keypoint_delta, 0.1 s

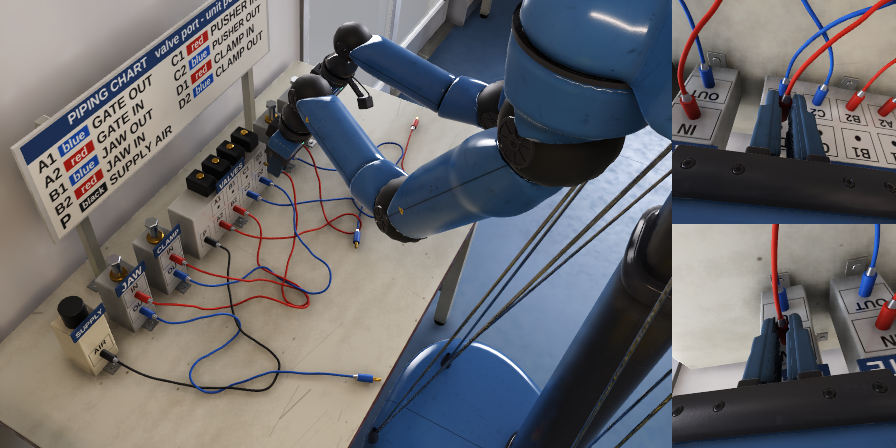R -8 932 1133, -31 93 18, -49 0 -87, 12. L -80 932 958, -29 94 17, -49 0 -87, 12. Base. Camera 1030, 3 76 65, 100 -4 0

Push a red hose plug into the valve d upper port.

R497499503492499498497499506 L497502502504500503499500494 B500500500
